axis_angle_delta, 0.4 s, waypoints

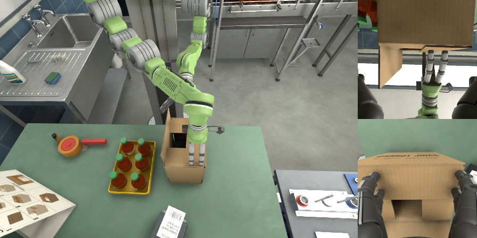R 617 108 243, 0 1 -100, 98 -21 0, 126, tips 19 -74 147, 18 75 146, -18 75 146, -18 -74 147. L 476 83 267, 91 -18 -38, 20 98 0, 126, tips 18 101 127, 18 -102 129, -18 -102 129, -18 102 128. Base. Camera 942 25 897, -58 4 -82, 13 99 -5

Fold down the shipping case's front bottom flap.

right position: 0.0 -0.1 -1.3; rotation: -0.99 -0.04 -0.11 0.4; gripper: 11.8; thumb: 0.1 0.5 0.2; index: 0.0 -0.6 0.2; middle: 0.0 -0.7 0.2; ring: 0.0 0.8 0.3
left position: 0.2 -5.0 3.8; rotation: 0.25 0.83 -0.50 2.5; thumb: 0.0 -1.5 1.3; index: 0.0 1.6 1.0; middle: 0.0 1.6 1.0; ring: 0.0 -1.8 1.1
base: 0.0 0.0 0.0
